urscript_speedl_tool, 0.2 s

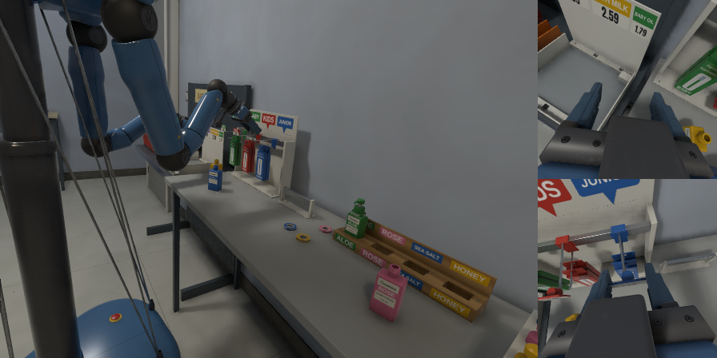R -50 129 1138, 63 64 44, 58 0 -82, 51. L -370 221 1397, 43 57 70, 85 0 -53, 74. Base. Camera 421, 3 28 96, 100 -10 0

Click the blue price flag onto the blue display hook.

speedl(in_tool([0.004, -0.045, 0.008, 0.00, 0.00, 0.00]), a=5) # right
rq_move(143) # right
speedl(in_tool([0.000, 0.000, 0.000, 0.00, 0.00, 0.00]), a=5) # left
rq_move(55) # left
set_base([0.000, 0.000, 0.00])
